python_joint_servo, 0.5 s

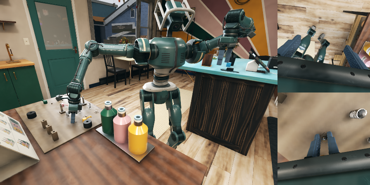R joints 63 104 -108 86 87 -42 -108, 199 -685 826, 2 -21 -98, -100 -9 0, 19. L joints 128 38 -101 103 -59 95 -88, 401 142 1194, 0 0 -100, 47 -88 0, 110. Torso joints 435. Base. Camera 984 -482 1307, -89 25 -38, 26 97 2
right.servo_j([1.104, 1.812, -1.878, 1.500, 1.513, -0.741, -1.878])
right.gripper.move(0.019)
left.servo_j([2.228, 0.656, -1.768, 1.804, -1.022, 1.666, -1.532])
left.gripper.move(0.110)
torso.move(0.435)
base.move(0.000, 0.000, 0.000)

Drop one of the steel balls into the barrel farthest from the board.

right.servo_j([1.153, 1.845, -1.876, 1.534, 1.486, -0.786, -1.892])
right.gripper.move(0.000)
left.servo_j([2.229, 0.658, -1.768, 1.806, -1.021, 1.666, -1.532])
